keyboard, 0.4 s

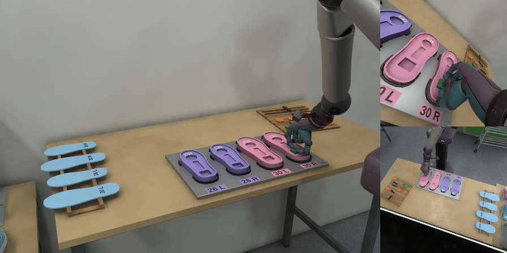R 339 530 1015, 0 100 0, -38 0 93, 17, tips 17 25 107, 18 68 108, 6 44 65, -10 42 57, -22 41 52. Base. Camera 555, 0 40 92, 100 1 0

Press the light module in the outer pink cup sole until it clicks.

> d1 r10 s1 x1 middle 0 -1 8 ring 0 -1 4 little 0 -2 3
